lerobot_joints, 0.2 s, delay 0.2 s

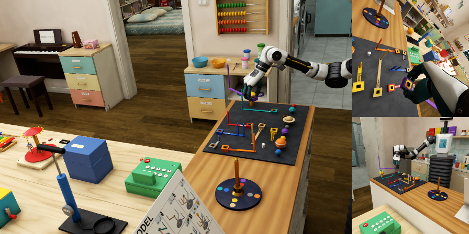R joints 26 40 93 54 -83 -31, 526 -419 182, 6 -11 -99, 84 55 0, 26, tips 15 26 124, 24 67 125, 6 67 125, -10 42 56, -22 42 51. Torso joints 443. Base. Camera 677 1076 894, 14 -87 -46, -99 -9 -13
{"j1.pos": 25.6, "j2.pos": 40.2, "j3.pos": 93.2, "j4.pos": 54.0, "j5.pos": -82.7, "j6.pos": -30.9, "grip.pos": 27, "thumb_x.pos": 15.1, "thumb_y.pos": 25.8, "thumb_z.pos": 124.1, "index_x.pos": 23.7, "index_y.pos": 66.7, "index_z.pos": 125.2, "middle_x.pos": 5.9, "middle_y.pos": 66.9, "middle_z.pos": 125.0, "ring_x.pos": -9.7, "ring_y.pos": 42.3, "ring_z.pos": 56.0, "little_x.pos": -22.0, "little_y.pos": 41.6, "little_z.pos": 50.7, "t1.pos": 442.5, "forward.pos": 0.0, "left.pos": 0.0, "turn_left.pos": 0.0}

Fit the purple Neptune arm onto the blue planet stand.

{"j1.pos": 33.9, "j2.pos": 18.2, "j3.pos": 93.5, "j4.pos": 14.9, "j5.pos": -89.8, "j6.pos": -7.0, "grip.pos": 11, "thumb_x.pos": 18.0, "thumb_y.pos": 56.2, "thumb_z.pos": 113.2, "index_x.pos": 21.8, "index_y.pos": 51.7, "index_z.pos": 121.0, "middle_x.pos": 5.1, "middle_y.pos": 51.9, "middle_z.pos": 119.0, "ring_x.pos": -9.8, "ring_y.pos": 42.4, "ring_z.pos": 55.9, "little_x.pos": -21.8, "little_y.pos": 41.6, "little_z.pos": 50.6, "t1.pos": 442.5, "forward.pos": 0.0, "left.pos": 0.0, "turn_left.pos": 0.0}
